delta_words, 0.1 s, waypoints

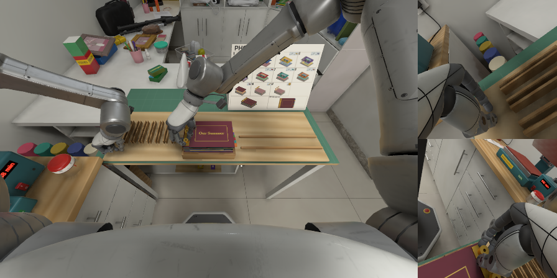R -87 424 295, 1 100 0, -80 1 -61, 7, tips 16 38 134, 26 64 136, 7 59 134, -11 44 68. L -386 513 304, 0 100 0, 100 0 0, 0, tips 17 -41 133, 18 -62 134, 7 -47 79, -11 -44 69. Base. Head 0 55. Camera 536, 0 82 57, 100 0 0

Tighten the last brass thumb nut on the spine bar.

R near 2 cw 44 close 7t502518494i498490497m500496499r500500498 L down 4 tipaway 0 open 4t500503501i499496501m500500500r500500499 B500500500 E499497
